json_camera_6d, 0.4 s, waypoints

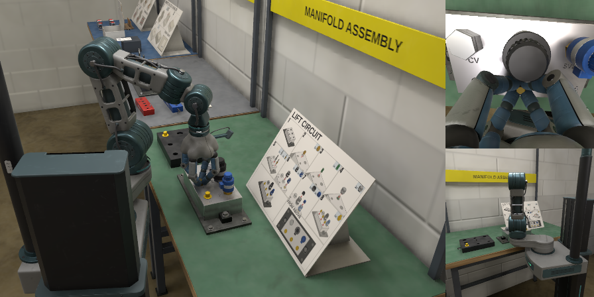R -69 93 1295, -1 87 49, -35 46 -82, 8, tips 0 -13 157, 14 0 157, 0 15 156, -13 0 157. Base. Camera 1701, 1 -87 -49
{"arm": {"position": [-0.069, 0.093, 1.295], "rotation": [0.935, 0.182, -0.304, -0.355, 0.455, -0.817], "gripper": 0.008, "thumb": [0.000, -0.013, 0.157], "index": [0.014, 0.000, 0.157], "middle": [0.000, 0.015, 0.156], "ring": [-0.013, 0.000, 0.157]}, "base": [0.000, 0.000, 0.000]}

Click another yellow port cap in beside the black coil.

{"arm": {"position": [-0.069, 0.092, 1.295], "rotation": [0.935, 0.181, -0.305, -0.355, 0.455, -0.817], "gripper": 0.016, "thumb": [0.000, -0.017, 0.157], "index": [0.019, 0.000, 0.157], "middle": [0.000, 0.020, 0.157], "ring": [-0.018, 0.000, 0.157]}, "base": [0.000, 0.000, 0.000]}
